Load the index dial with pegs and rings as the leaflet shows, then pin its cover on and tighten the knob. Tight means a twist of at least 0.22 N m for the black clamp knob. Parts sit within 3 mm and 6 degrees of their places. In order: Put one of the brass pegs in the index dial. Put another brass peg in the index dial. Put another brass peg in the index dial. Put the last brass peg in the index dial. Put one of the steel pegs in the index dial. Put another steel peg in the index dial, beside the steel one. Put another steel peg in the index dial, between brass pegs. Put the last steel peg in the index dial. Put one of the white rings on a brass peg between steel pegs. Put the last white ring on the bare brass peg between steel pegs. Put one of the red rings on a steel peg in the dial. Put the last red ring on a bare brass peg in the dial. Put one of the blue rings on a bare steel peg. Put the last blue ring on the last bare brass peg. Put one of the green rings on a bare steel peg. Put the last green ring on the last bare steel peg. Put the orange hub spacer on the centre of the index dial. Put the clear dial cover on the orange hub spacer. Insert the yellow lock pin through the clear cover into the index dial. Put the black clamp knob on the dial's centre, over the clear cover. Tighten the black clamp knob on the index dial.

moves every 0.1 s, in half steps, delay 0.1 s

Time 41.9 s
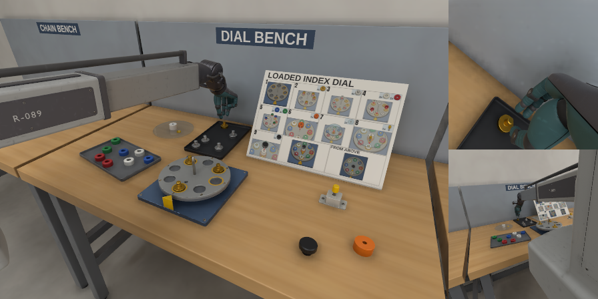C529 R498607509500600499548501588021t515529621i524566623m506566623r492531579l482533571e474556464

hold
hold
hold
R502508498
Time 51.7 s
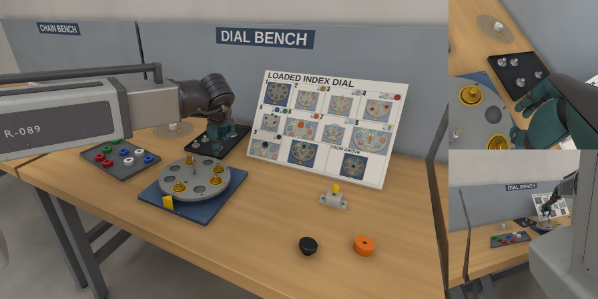C529 R493599424500600499505501600022t515529622i524566623m507566623r491531578l482532570e475547388

R503508611502492500500
R501516609502492500500
R502524603502494500500
R503534579
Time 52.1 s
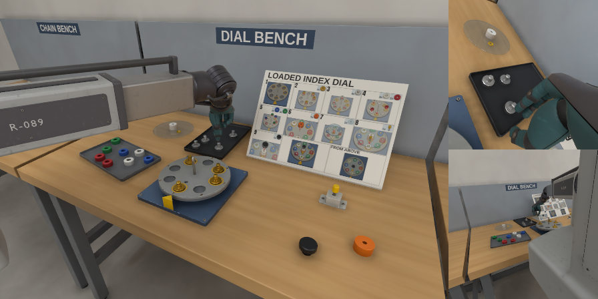C529 R493600452500600499499501600022t515529622i524566623m507566623r491531578l482532570e478549409

R501542542502498498500
R500536516
hold
R502504500
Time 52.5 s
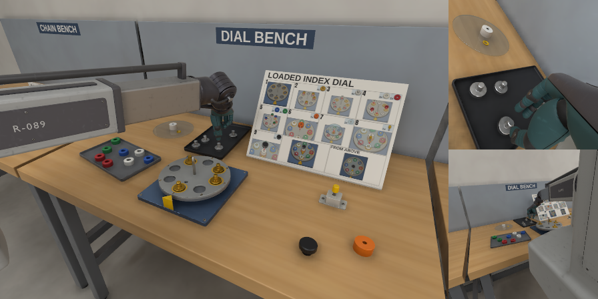C529 R494608463500600499497501600022t515529622i524566623m507566623r491531578l482532570e480556419

hold
hold
hold
R500510498
R500518498
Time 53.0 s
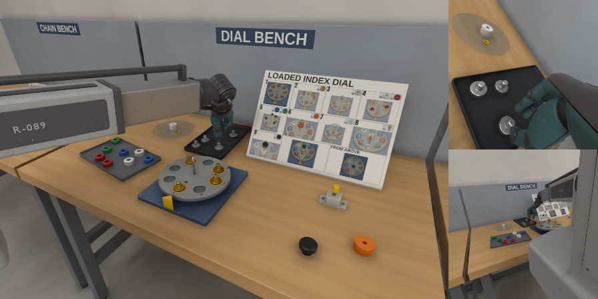C529 R494608463500600500497500600022t515529622i524566623m507566623r491531578l482532570e480556419

R502526500
R502530500
R500528500
R500520500
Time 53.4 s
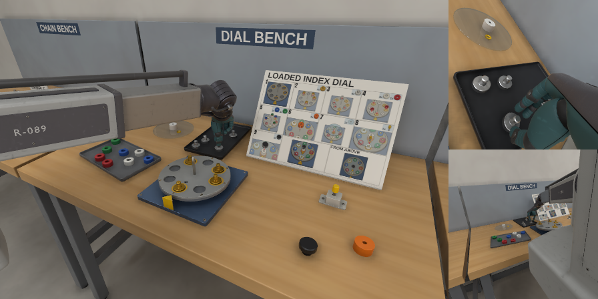C529 R494613463500600500497500600022t515529622i524566623m507566623r491531578l482532570e480561419

R500512500
hold
hold
Rt500503500i500496500m500498500
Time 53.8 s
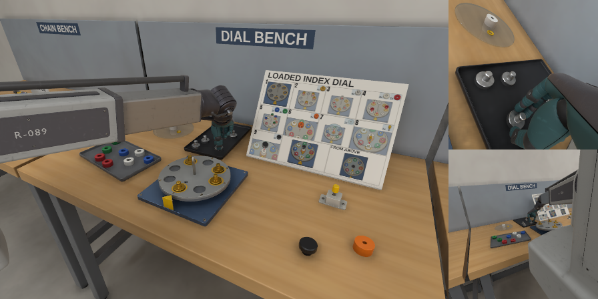C529 R494616463500600500497500600022t515529622i524566623m507566623r491531578l482532570e480563419

Rt500506500i500493499m500495500
Ri500493499m500495500
Rt500505500i500495499m500494500
Rt500505500i500495499m500494500
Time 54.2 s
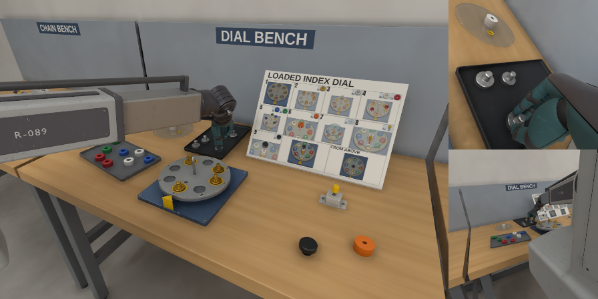C529 R494616463500600500497500600011t515534622i524559622m507561623r491531578l482532570e480563419

Rt500505500i500495499m500494500
Rt500500499i500495499m500499500
Rt501505498i499498500m499497499
Rt501511495i498497499m499494497r500499496l501500498
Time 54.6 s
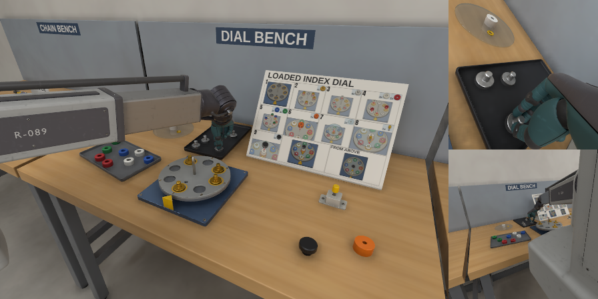C529 R494616463500600500497500600006t515535623i525555621m507558624r491531578l482532570e480563419

Rt502516494i498496499m499493496l502499496
R502498502t501512496i499496499m500494497r500499496
R502492502t501510496r500499496l502499496
R500486500t500509497m500493497r500499496l501499496
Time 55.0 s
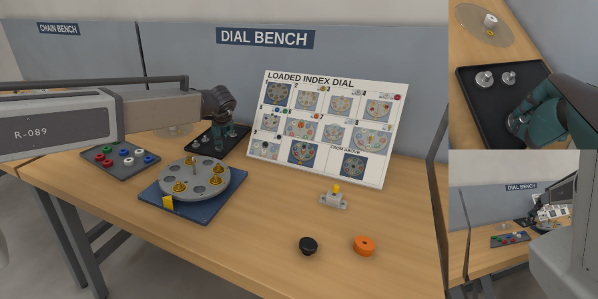C529 R494616463500600500497500600003t515538622i524555621m506557623r492530575l483531566e480563419

R500476500r500499496l501499496
R502468500r500499496l501499496
R502464500t500511496r500499496
R500470500t501512495i499496498m499492496r500499496l500500498
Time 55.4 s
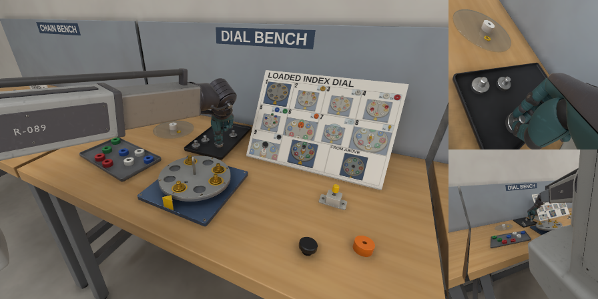C529 R494610463501600500497500600003t515538622i524555621m506557623r492529570l484530561e480559419

R500484500t501514494i499495498m499491496r500499496
Ri499494498r500499496l500501499
R502498500r500500496l500501499
Rl500501499
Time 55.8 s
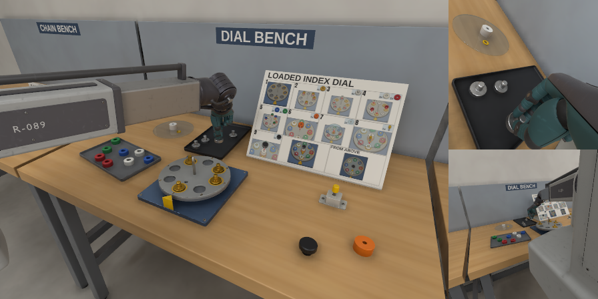C529 R494607463501600500497500600002t515539621i524555621m506557623r492528567l483530559e480555419

Rt500513495
hold
R498490500r500501497l501500500
R497470496500498502500
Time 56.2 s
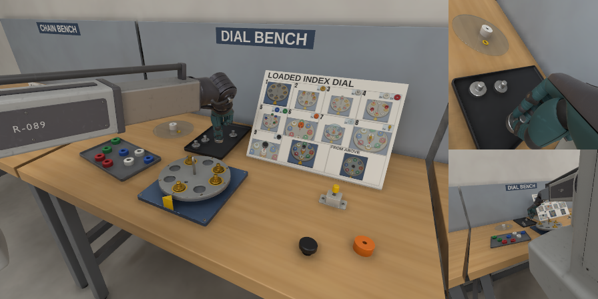C529 R494607463500600500497500600002t515539621i524554621m506557623r492528565l483531557e480555419

R487460476500490502500
R470464448500478500500
R455472426500470500500
R450480415500466500500
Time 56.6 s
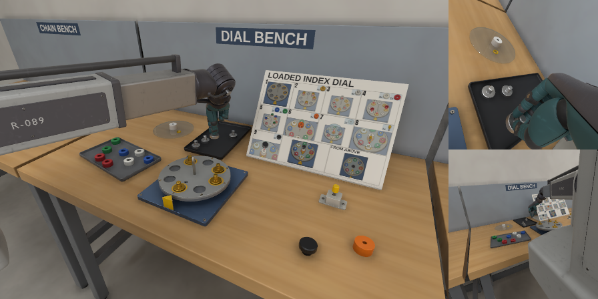C529 R489600455500600500486500599002t515539621i524554621m506557623r492529564l483531556e478549414

R448486413500464500500m500490495
R448490413498464502500
R448494413498464502500
R446498413498464502500
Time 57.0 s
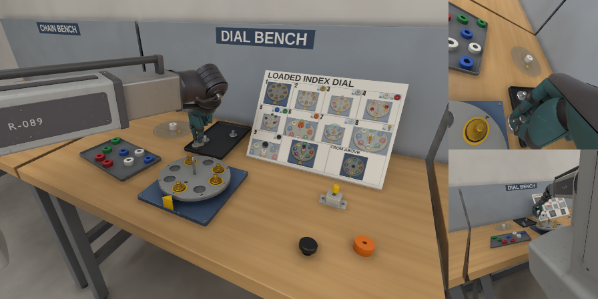C529 R478597436501600500461500592002t515539621i524554621m506557623r492529564l483531556e472546399

R446500411498464502500
R448504411498464502500
R450510415498466502500
R453518422498468502500
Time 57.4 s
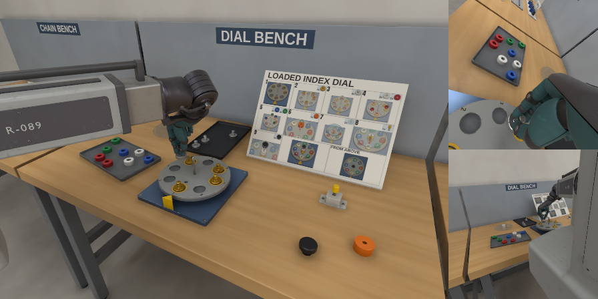C529 R466597416501600500438500579002t515539621i524554621m506557623r492529564l483531556e466546385

R465528441498474502500
R483538470498486502500
R497532492
R500516500
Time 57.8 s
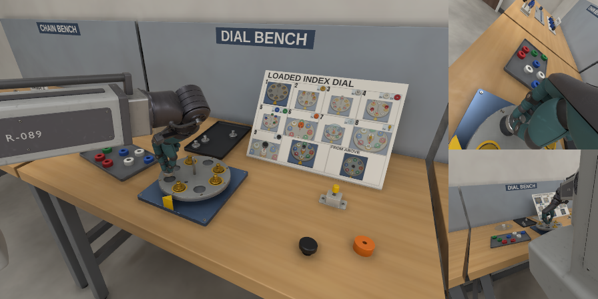C529 R460604406501600500427500569002t515539621i524554621m506557623r492529564l483531556e461550377

hold
hold
R502502502
R502506502
R502510500
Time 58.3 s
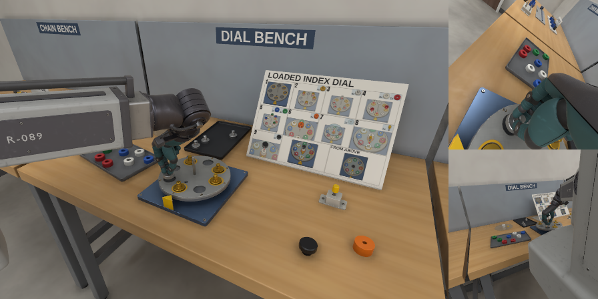C529 R460605406500600500427500569002t515539621i524554621m506557623r492529564l483531556e461552378

R500512500
R500514500t499512495i498496499
R500512500
R502506500
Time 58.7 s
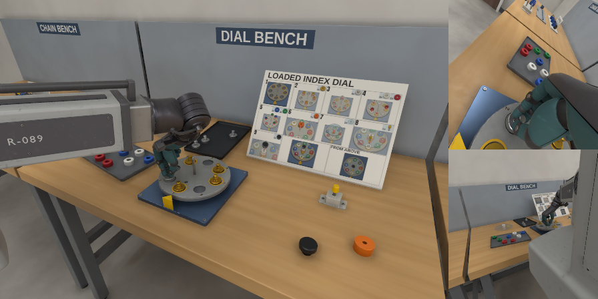C529 R460607406500600500427500569002t515539621i524554621m506557623r492529564l483531556e461554377

R502502502
hold
hold
Rt500510496i499497499m500492496r500500499
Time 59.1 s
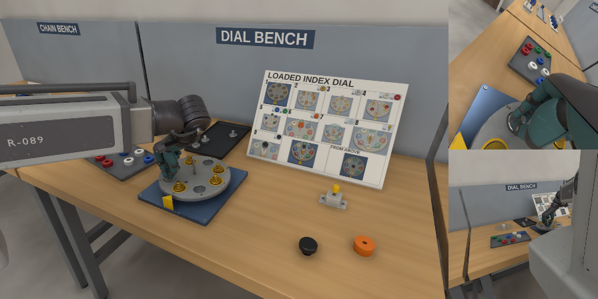C529 R460608406500600500427500569002t514538621i523554621m506557623r492529564l483531556e461555378

Rt500503499i500499500m500497499
R502498500t500499500i500501500m500501500r499500500
Rr499500500
Rm500501500r500500499
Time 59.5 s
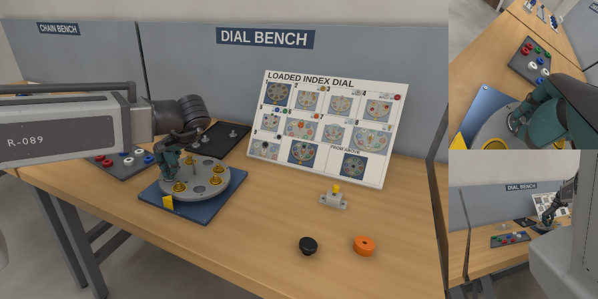C529 R460608406500600500427500569005t514536622i523554621m506559623r492529564l483531556e461555377

Rt500499499i500501500r500500499
Rt500497500i500503501m500502500
Rt500493500i500510502m500506499r500500503l500500503
Rt501495501i500511502m500507499r499501507l500500508
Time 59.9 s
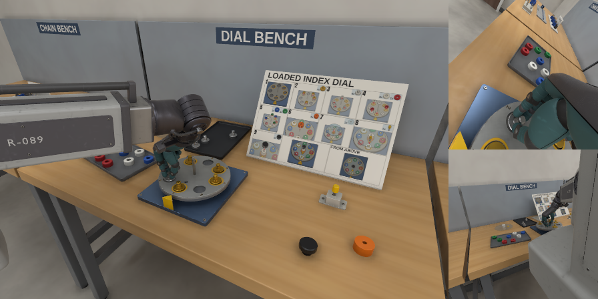C529 R460608406500600500427500569009t514535621i523557622m506561624r492529565l483531557e461555377

Ri500507501m500503499r499501505l500500506
R500498502i500501500r500500503l499501509
R501482506r500501503
R504464515r500501503
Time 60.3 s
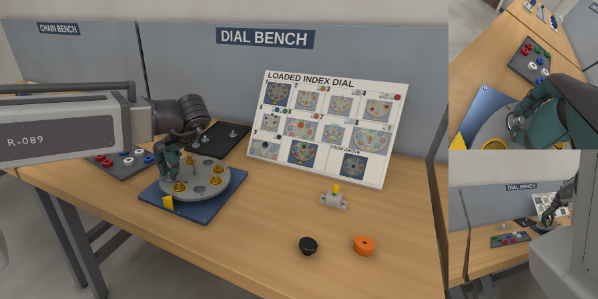C529 R460607406500600500427500569020t515530622i523565623m506565622r492529572l482531565e461554378

R511464544500506500500r499501503l501501503
R517472573500510500500t500499500i500501500m500501501r499501503l501501502
R519482591500510500500r500501503l501501502
R521490597502512500500m500501500l500501502
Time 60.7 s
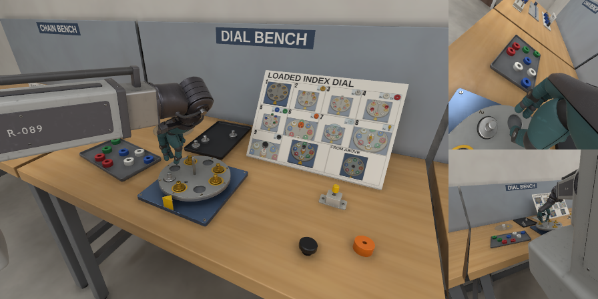C529 R462600417501600499430501572020t515530622i523565623m506566623r491531576l482532569e463549385

R522496599502512500500r500500501
R522498599502512500500
R522502599502512500500
R522504599502512500500
